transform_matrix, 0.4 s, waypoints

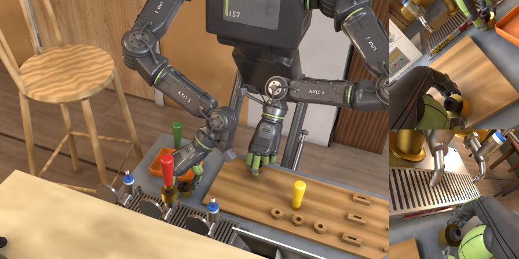R 499 -22 25, 0 -1 -100, 69 -72 0, 30, tips 15 26 124, 24 70 125, 6 71 125, -10 40 60, -21 40 55. L 349 126 35, -1 -1 -100, -100 0 1, 29, tips 15 -25 124, 23 -69 125, 5 -70 125, -10 -40 61, -21 -39 55. Base. Camera 1284 384 985, -69 -33 -65, -42 91 -2
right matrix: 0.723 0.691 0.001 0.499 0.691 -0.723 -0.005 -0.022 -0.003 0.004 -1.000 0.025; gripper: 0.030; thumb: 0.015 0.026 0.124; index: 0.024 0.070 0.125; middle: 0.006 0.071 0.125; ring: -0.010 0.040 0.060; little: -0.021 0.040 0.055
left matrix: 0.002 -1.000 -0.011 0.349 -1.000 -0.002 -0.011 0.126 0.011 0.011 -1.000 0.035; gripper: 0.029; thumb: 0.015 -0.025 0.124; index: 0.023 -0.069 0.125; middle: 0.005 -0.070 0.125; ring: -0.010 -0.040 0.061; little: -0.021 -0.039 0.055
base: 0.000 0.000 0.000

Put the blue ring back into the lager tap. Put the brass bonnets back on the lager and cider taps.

right matrix: 0.651 0.759 -0.001 0.503 0.759 -0.651 -0.006 -0.027 -0.005 0.004 -1.000 0.068; gripper: 0.015; thumb: 0.018 0.055 0.114; index: 0.022 0.053 0.120; middle: 0.006 0.056 0.120; ring: -0.010 0.041 0.057; little: -0.021 0.041 0.052
left matrix: 0.045 -0.999 -0.002 0.350 -0.999 -0.045 -0.009 0.127 0.009 0.003 -1.000 0.091; gripper: 0.014; thumb: 0.018 -0.054 0.114; index: 0.022 -0.054 0.121; middle: 0.005 -0.054 0.119; ring: -0.010 -0.041 0.058; little: -0.021 -0.040 0.052
